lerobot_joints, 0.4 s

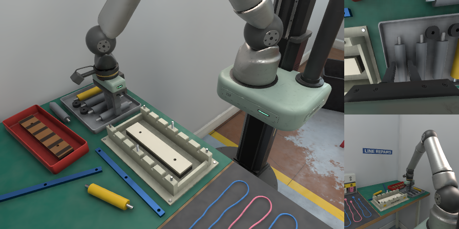R joints 31 33 8 109 -6 38 -21, 485 -209 28, 0 0 -100, 1 -100 0, 30. Torso joints 461. Base. Camera 786 392 539, -52 -57 -64, -73 68 -1
{"j1.pos": 31.3, "j2.pos": 33.1, "j3.pos": 7.5, "j4.pos": 108.8, "j5.pos": -6.2, "j6.pos": 38.5, "j7.pos": -20.5, "grip.pos": 27, "t1.pos": 461.3, "forward.pos": 0.0, "left.pos": 0.0, "turn_left.pos": 0.0}

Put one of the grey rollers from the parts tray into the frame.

{"j1.pos": 31.1, "j2.pos": 34.0, "j3.pos": 7.4, "j4.pos": 108.9, "j5.pos": -6.4, "j6.pos": 37.3, "j7.pos": -20.4, "grip.pos": 0, "t1.pos": 461.4, "forward.pos": 0.0, "left.pos": 0.2, "turn_left.pos": 0.0}
